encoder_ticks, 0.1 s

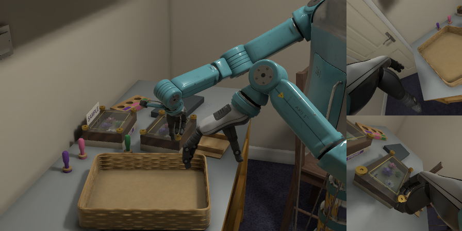R joints 59 14 -60 52 32 -116 149, 508 -264 868, 1 -2 -100, -50 -87 1, 33, tips 16 22 125, 24 70 125, 6 71 125. L joints 45 43 -32 123 37 -98 45, 478 233 1056, 0 0 -100, -100 0 0, 96, tips 15 12 123, 21 -106 124, 4 -106 125. Torso joints 374. Base. Camera 652 1047 1547, -9 -90 -42, -99 10 -1
2721,2202,1361,2640,2411,733,3739,33,16,22,125,24,70,125,6,71,125,2555,2532,1682,3451,2472,931,2560,96,15,12,123,21,-106,124,4,-106,125,374,0,0,2048

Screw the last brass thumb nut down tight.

2731,2210,1342,2647,2438,733,3748,31,16,23,124,24,70,125,6,71,125,2555,2532,1681,3451,2472,932,2560,96,15,12,123,21,-106,124,4,-106,125,375,0,0,2048
